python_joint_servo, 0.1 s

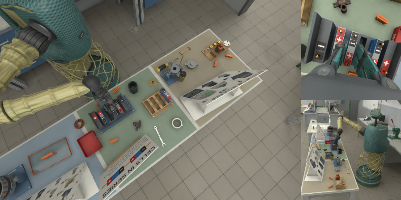R joints 145 65 34 130 82 74 91, 610 -381 99, 30 -19 -94, -54 -84 0, 28. Torso joints 494. Base. Camera 911 -497 960, -11 28 -95, 93 38 1
arm.servo_j([2.526, 1.136, 0.593, 2.274, 1.426, 1.284, 1.595])
arm.gripper.move(0.028)
torso.move(0.494)
base.move(0.000, 0.000, 0.000)

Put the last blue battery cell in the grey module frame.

arm.servo_j([2.540, 1.136, 0.598, 2.273, 1.442, 1.294, 1.587])
